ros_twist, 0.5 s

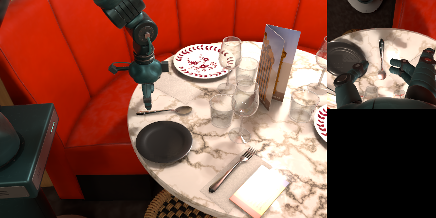R 466 174 73, 0 2 -100, 0 100 2, 50, tips 0 -42 140, 35 98 133, 12 26 131, -12 26 131, -35 98 133. Camera 513 -622 737, 0 74 -67, 100 -4 -5

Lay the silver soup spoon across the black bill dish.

twist: {linear: {x: -0.002, y: 0.010, z: -0.038}, angular: {x: 0.00, y: 0.00, z: 0.00}}
gripper: {position: 0.028}
thumb: {thumb_x: 0.000, thumb_y: 0.027, thumb_z: -0.012}
index: {index_x: 0.000, index_y: 0.000, index_z: 0.000}
middle: {middle_x: 0.000, middle_y: -0.004, middle_z: 0.000}
ring: {ring_x: 0.000, ring_y: -0.004, ring_z: 0.000}
little: {little_x: 0.000, little_y: 0.000, little_z: 0.000}
